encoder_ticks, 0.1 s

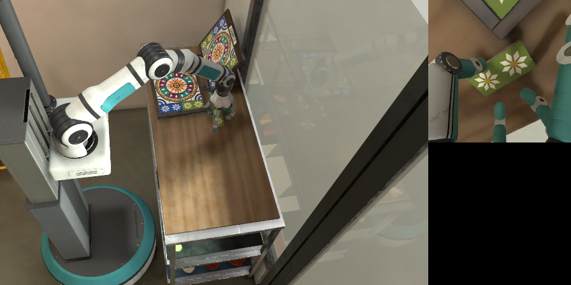R joints -23 60 72 -1 47 30, 660 256 54, 0 -1 -100, 100 -10 1, 64, tips 0 -40 147, 112 -36 130, 23 32 147, -23 33 147, -111 -36 131. Torso joints 745. Base. Camera 302 -840 1539, 17 53 -83, 98 -18 9
1782,2736,2868,2035,2586,2385,64,0,-40,147,112,-36,130,23,32,147,-23,33,147,-111,-36,131,745,0,0,2048

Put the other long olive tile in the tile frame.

1785,2737,2868,2050,2585,2373,64,0,-41,147,112,-37,129,23,32,147,-23,32,147,-114,-37,127,745,0,0,2048
